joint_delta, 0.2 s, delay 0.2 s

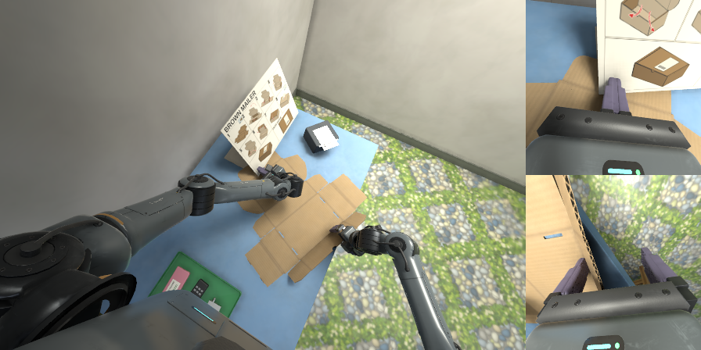R joints 23 37 -47 83 -66 -41 -54, 417 -234 809, 4 10 -99, -37 -92 -11, 94. L joints 36 7 -76 51 4 -99 -50, 512 206 832, 19 80 -57, 97 -23 1, 0. Torso joints 566. Base. Camera 210 26 1673, 32 18 -93, 49 -87 0

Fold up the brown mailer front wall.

R505487479466481451521500 L494530504500500514498501 T498 B500500500
